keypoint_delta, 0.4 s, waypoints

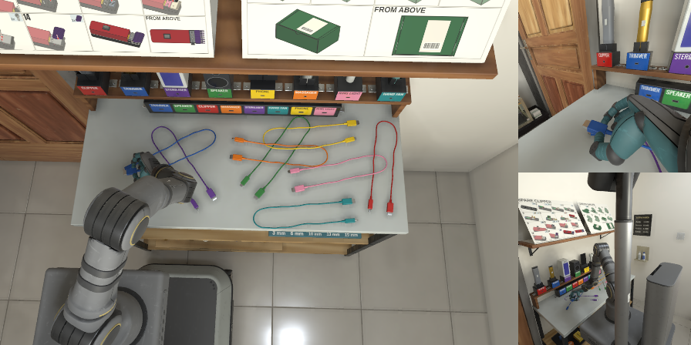R -354 1079 335, -72 69 -12, -16 0 99, 6, tips 15 24 91, 17 48 92, 6 37 60. Base. Camera 1145, 0 96 29, 100 0 0

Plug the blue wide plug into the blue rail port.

R511479496492498572509498559t502521487i504478483m500500495 B500500500
